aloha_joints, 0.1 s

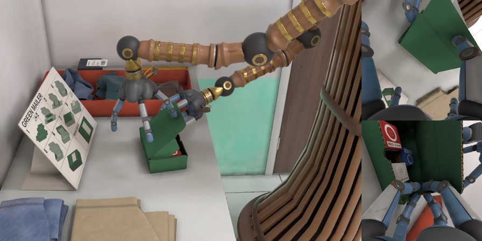R joints -31 -16 12 88 39 -1 24, 634 -91 92, 90 31 -32, 43 -76 49, 19, tips 0 -19 179, 17 -2 178, 1 19 179, -20 2 178. L joints -33 38 28 60 -15 -102 15, 717 17 160, -15 -1 -99, -98 -10 15, 195, tips 0 110 179, 146 0 157, 0 -109 179, -146 0 157. Torso joints 589. Base. Camera 760 1318 976, -11 -84 -53, -99 12 2
[-0.569, 0.659, 0.493, 1.039, -0.261, -1.775, 0.256, 1.00, 0.000, 0.110, 0.179, 0.146, 0.000, 0.157, 0.000, -0.109, 0.179, -0.146, 0.000, 0.157, -0.540, -0.277, 0.218, 1.540, 0.674, -0.026, 0.412, 0.09, 0.000, -0.019, 0.179, 0.017, -0.002, 0.178, 0.001, 0.019, 0.179, -0.020, 0.002, 0.178, 0.589, 0.000, 0.000, 0.000]

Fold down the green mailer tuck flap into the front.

[-0.575, 0.651, 0.493, 1.051, -0.259, -1.771, 0.261, 1.00, 0.000, 0.110, 0.179, 0.146, 0.000, 0.157, 0.000, -0.110, 0.179, -0.147, 0.000, 0.157, -0.519, -0.279, 0.203, 1.548, 0.670, -0.034, 0.412, 0.10, 0.000, -0.020, 0.179, 0.024, 0.001, 0.179, 0.000, 0.020, 0.179, -0.022, 0.000, 0.179, 0.589, 0.000, 0.000, 0.000]
